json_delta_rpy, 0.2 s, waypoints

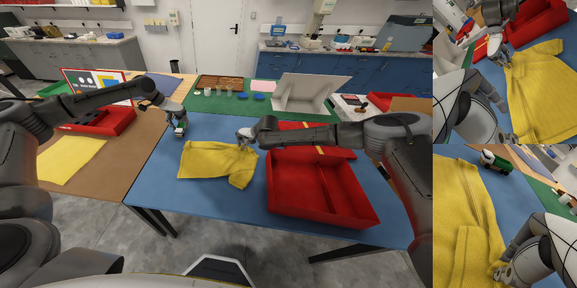R 704 -41 32, 0 0 -100, 65 76 -1, 0, tips 16 37 135, 18 56 136, 7 47 69, -11 45 61. L 653 273 173, 0 0 -100, -27 96 0, 21, tips 14 -24 134, 16 -77 135, 7 -47 80, -11 -43 71. Base. Head 9 46. Camera 137 13 625, 69 10 -72, 15 -99 0

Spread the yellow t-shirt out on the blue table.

{"right": {"thumb": {"thumb_x": 2.1, "thumb_y": 15.3, "thumb_z": -5.1}, "index": {"index_x": 2.9, "index_y": -14.0, "index_z": -5.4}, "middle": {"middle_x": 0.0, "middle_y": 1.1, "middle_z": -1.4}, "ring": {"ring_x": 0.0, "ring_y": 1.5, "ring_z": -1.2}}, "left": {"position": {"x": 0.0, "y": -0.2, "z": 0.0}, "thumb": {"thumb_x": -0.2, "thumb_y": 0.2, "thumb_z": 0.0}, "index": {"index_x": -0.1, "index_y": -0.1, "index_z": 0.0}, "middle": {"middle_x": -0.1, "middle_y": 0.0, "middle_z": -0.3}, "ring": {"ring_x": 0.0, "ring_y": -0.4, "ring_z": -0.6}}, "head": {"pan": -0.1, "tilt": 0.0}}
